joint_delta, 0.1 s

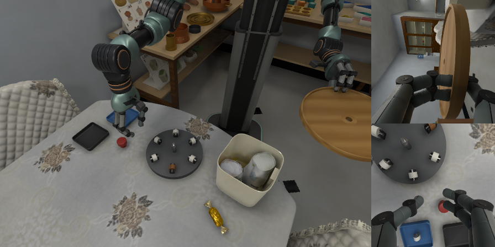R joints 22 18 73 23 -91 18, 551 -356 114, 9 9 -99, 92 -39 5, 32, tips 0 -25 145, 12 24 146, -12 24 146. L joints -53 3 116 12 26 -9, 331 260 217, 100 6 -4, -4 -1 -100, 8, tips 0 45 146, 12 20 117, -12 20 117. Torso joints 835. Base. Camera 920 -81 611, -64 -18 -75, -25 97 -1

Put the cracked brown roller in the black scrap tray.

R489447527475549640502t500498501i500501501m500501501 L501500497496509503492t500482498i500504494m500505494 B500500500
